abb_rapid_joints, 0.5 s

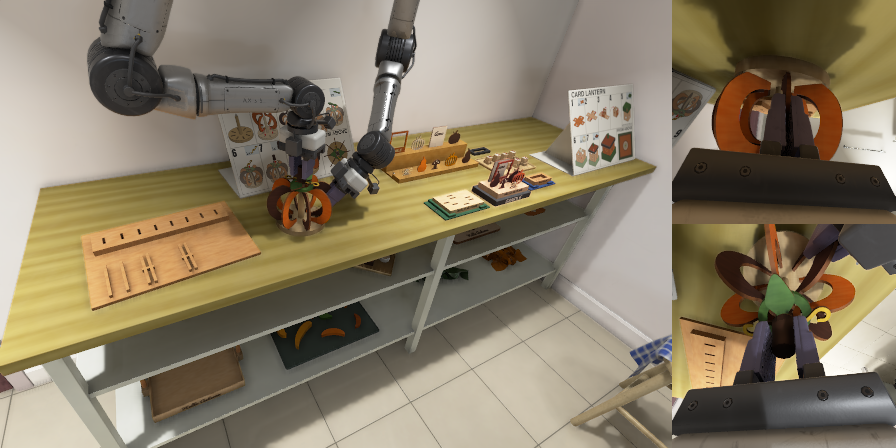R joints -18 27 -74 115 -10 -84 145, 9 -62 153, -1 0 -100, 93 36 0, 22. L joints -21 18 -48 88 45 -51 -92, 39 7 63, -28 -61 -74, 91 -42 0, 4. Torso joints 664. Base. Camera 612 -541 555, -57 58 -59, 67 74 7
T_ROB_R: MoveAbsJ [-17.8,26.7,-74.2,114.6,-9.9,-84.4,145.3], vmax, fine, tool0;
T_ROB_R: g_MoveTo 21.5;
T_ROB_L: MoveAbsJ [-21.5,18.0,-47.8,88.3,44.8,-50.6,-91.6], vmax, fine, tool0;
T_ROB_L: g_MoveTo 3.5;
Set_torso [664.2];
Set_base [0.0,0.0,0.0];

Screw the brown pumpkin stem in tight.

T_ROB_R: MoveAbsJ [-20.1,26.0,-71.8,114.4,-11.6,-83.8,150.4], vmax, fine, tool0;
T_ROB_R: g_MoveTo 34.5;
T_ROB_L: MoveAbsJ [-21.5,18.0,-47.9,88.3,44.8,-50.6,-91.6], vmax, fine, tool0;
T_ROB_L: g_MoveTo 1.4;
